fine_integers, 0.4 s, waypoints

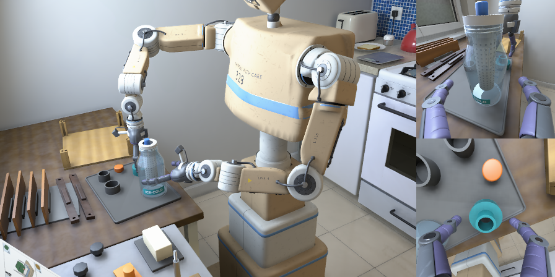R 415 -273 52, 0 0 -100, -48 -88 0, 91, tips 0 -54 146, 0 53 147. L 406 -77 103, 40 -85 -34, -91 -42 0, 124, tips 0 71 146, 0 -70 147. Base. Camera 759 990 773, -40 -80 -45, -88 47 -4
41478,-27321,5235,-30390,7832,9,9069,0,-5397,14628,0,5332,14676,40597,-7681,10279,18191,-11642,12838,12383,0,7066,14619,0,-6977,14663,0,0,0

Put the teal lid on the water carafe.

41475,-27293,2837,-30375,7821,-34,7973,0,-4797,14627,0,4832,14676,42324,-11348,8850,18235,-11636,12873,9246,0,5782,14826,0,-5428,14887,-4,-1,-1
